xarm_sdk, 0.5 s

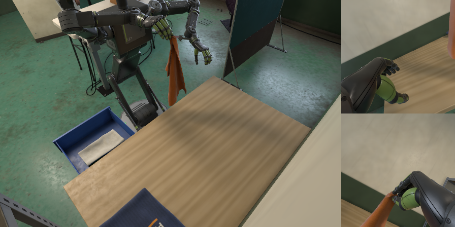R 513 -64 1342, 77 16 -61, 62 1 78, 0, tips 15 35 124, 22 50 126, 4 47 126, -13 47 122, -27 49 109. L 475 233 1012, 42 -29 -86, -90 -1 -44, 70, tips 15 -4 125, 21 -89 125, 4 -89 125, -12 -90 122, -27 -90 109. Base. Camera 1206 -680 1849, -50 42 -76, 68 73 -5
right.set_servo_cartesian([512.7, -64.5, 1341.8, 128.1, -5.0, 97.5])
right.set_gripper_position(0)
right.move_thumb(14.9, 35.4, 123.8)
right.move_index(22.0, 50.1, 125.6)
right.move_middle(3.5, 47.2, 125.5)
right.move_ring(-12.6, 47.2, 121.6)
right.move_little(-27.2, 49.2, 108.8)
left.set_servo_cartesian([474.8, 233.3, 1012.0, -152.9, -15.0, -97.2])
left.set_gripper_position(616)
left.move_thumb(14.9, -4.4, 124.6)
left.move_index(21.1, -89.2, 125.3)
left.move_middle(3.9, -88.8, 124.7)
left.move_ring(-12.3, -90.0, 121.5)
left.move_little(-27.3, -89.5, 109.1)
base.move(0.0, 0.0, 0.0)

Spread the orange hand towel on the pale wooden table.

right.set_servo_cartesian([519.5, -66.1, 1339.3, 128.2, -5.1, 97.6])
right.move_thumb(19.3, 67.6, 108.1)
right.move_index(18.7, 29.2, 115.7)
right.move_middle(4.7, 37.7, 120.1)
right.move_ring(-12.6, 47.6, 121.8)
right.move_little(-27.1, 49.3, 108.8)
left.set_servo_cartesian([479.9, 232.0, 1009.8, -153.3, -15.0, -97.2])
left.set_gripper_position(621)
left.move_thumb(14.9, -4.5, 124.6)
left.move_index(21.1, -89.6, 125.1)
left.move_middle(4.0, -88.9, 124.7)
left.move_ring(-12.3, -90.2, 121.5)
left.move_little(-27.7, -91.7, 108.9)
base.move(-7.9, 2.0, 0.0)
